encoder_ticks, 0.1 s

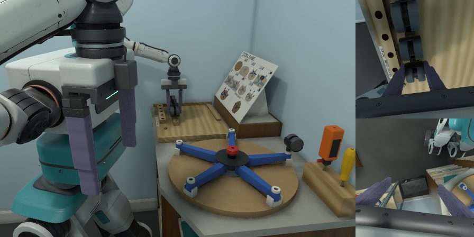R joints 149 70 -108 115 -54 115 -129, 300 -330 1122, 0 0 -100, 0 100 0, 128. L joints 70 122 -89 103 105 -72 -92, 185 596 844, 5 -13 -99, 94 35 0, 47. Torso joints 314. Base. Camera 481 -667 1350, -20 90 -39, 98 22 0
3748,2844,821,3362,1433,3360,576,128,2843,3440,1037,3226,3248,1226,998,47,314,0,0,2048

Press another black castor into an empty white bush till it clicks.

3748,2845,821,3362,1433,3360,576,128,2842,3443,1046,3227,3250,1219,999,38,314,0,0,2048
